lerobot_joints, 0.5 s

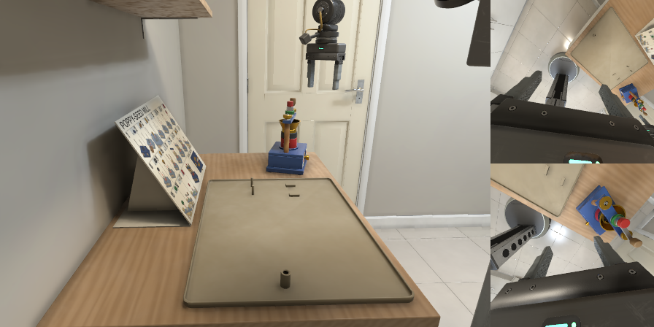R joints 51 125 -71 136 -64 4 -88, 143 -575 1165, 1 0 -100, 24 -97 1, 79. L joints 154 -13 -132 87 -27 64 -156, 454 -49 1432, 0 0 -100, 0 -100 0, 110. Torso joints 934. Base. Camera 876 193 1275, -48 -81 -34, -86 51 -1
{"right_j1.pos": 50.9, "right_j2.pos": 124.8, "right_j3.pos": -71.4, "right_j4.pos": 135.8, "right_j5.pos": -64.3, "right_j6.pos": 4.0, "right_j7.pos": -88.3, "right_grip.pos": 72, "left_j1.pos": 153.8, "left_j2.pos": -12.7, "left_j3.pos": -132.2, "left_j4.pos": 86.7, "left_j5.pos": -26.6, "left_j6.pos": 64.1, "left_j7.pos": -156.1, "left_grip.pos": 100, "t1.pos": 934.3, "forward.pos": 0.0, "left.pos": 0.0, "turn_left.pos": 0.0}

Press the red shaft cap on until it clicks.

{"right_j1.pos": 50.5, "right_j2.pos": 124.7, "right_j3.pos": -70.8, "right_j4.pos": 136.8, "right_j5.pos": -64.7, "right_j6.pos": 4.1, "right_j7.pos": -87.1, "right_grip.pos": 72, "left_j1.pos": 153.8, "left_j2.pos": -12.4, "left_j3.pos": -132.1, "left_j4.pos": 87.1, "left_j5.pos": -26.6, "left_j6.pos": 63.9, "left_j7.pos": -156.1, "left_grip.pos": 100, "t1.pos": 934.3, "forward.pos": -0.2, "left.pos": 0.0, "turn_left.pos": 0.0}
